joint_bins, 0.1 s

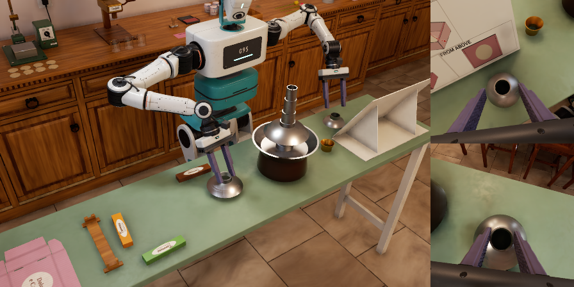R joints 81 80 -93 129 -121 63 53, 452 -324 66, 47 3 -88, 5 -100 0, 48. L joints 75 104 -87 132 -97 52 4, 376 376 83, 43 -20 -88, -42 -91 0, 70. Torso joints 377. Base. Camera 1307 -1021 1017, -64 49 -59, 60 80 0

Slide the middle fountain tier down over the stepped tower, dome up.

131 129 132 130 134 133 126 77 128 128 128 128 128 128 128 139 128 128 128 128
